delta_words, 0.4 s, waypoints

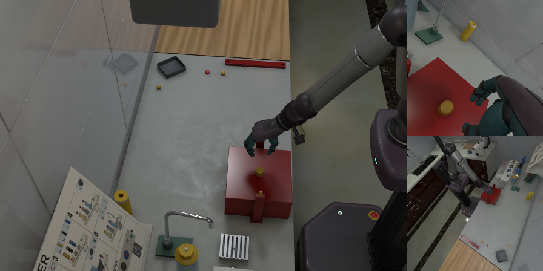R 182 1195 941, -3 100 1, -100 -3 0, 39, tips 15 20 125, 24 74 126, 7 73 126, -10 40 63, -22 40 56. Base. Camera 1363, 0 76 65, 100 0 0

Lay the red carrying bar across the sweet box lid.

R right 11 up 41 away 180 cw 28 tipright 1 close 1t500500500i500501500m500501500r500500502l500500503
